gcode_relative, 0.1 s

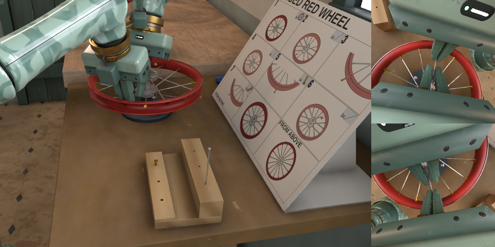R 540 131 75, 3 34 -94, 100 -7 0, 3. L 544 169 77, -5 -41 -91, -100 6 3, 10. Base. Camera 806 -490 406, -19 84 -50, 97 24 3

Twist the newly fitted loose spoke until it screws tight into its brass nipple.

T1 G91 G1 X0.0 Y0.0 Z0.0 A0.0 B0.0 C0.0 S0.0
T2 G91 G1 X-0.4 Y-0.2 Z0.6 A0.9 B10.7 C2.4 S10.3
